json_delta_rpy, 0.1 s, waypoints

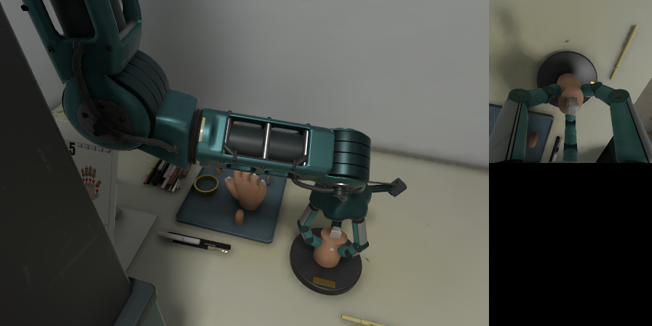R 196 -294 77, -6 -10 -99, -98 19 4, 36, tips 0 -26 151, 23 13 151, -23 13 151. Base. Camera -163 -214 553, 72 19 -67, 28 -96 3

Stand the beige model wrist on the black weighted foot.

{"arm": {"position": {"x": 0.5, "y": -0.7, "z": -0.2}, "rotation": {"roll": 0.0, "pitch": 0.1, "yaw": 0.0}, "grip": 0.14, "thumb": {"thumb_x": 0.0, "thumb_y": 6.1, "thumb_z": -2.6}, "index": {"index_x": -8.1, "index_y": -4.6, "index_z": -3.1}, "middle": {"middle_x": 8.6, "middle_y": -5.1, "middle_z": -3.1}}, "base": {"forward": -0.5, "left": 0.0, "turn_left": 0.0}}
